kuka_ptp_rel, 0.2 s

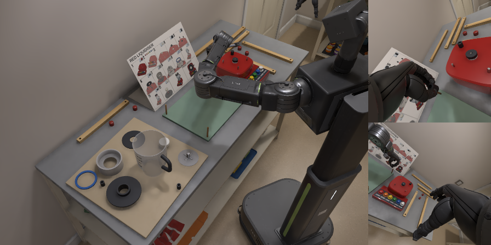R joints 146 52 -110 114 107 -72 41, 449 -154 1286, 0 0 -100, 94 35 0, 81, tips 13 -10 103, 18 89 104, 3 90 105, -11 90 102, -24 88 86. L joints 80 49 -79 97 57 -68 49, 606 210 1025, -1 0 -100, -100 6 1, 11, tips 13 -28 104, 19 -51 105, 5 -51 105, -9 -36 47, -18 -35 43. Torso joints 763. Base. Camera -583 884 2051, 62 -26 -74, -40 -92 -1

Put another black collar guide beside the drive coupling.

R: PTP_REL {A1 -0.02, A2 0.07, A3 -0.04, A4 0.17, A5 -0.10, A6 0.07, A7 0.10}
L: PTP_REL {A1 0.38, A2 -7.79, A3 -1.36, A4 -8.59, A5 0.53, A6 2.81, A7 -4.00}
L: GRIP(0.0)
SET_torso({t1 0.9})
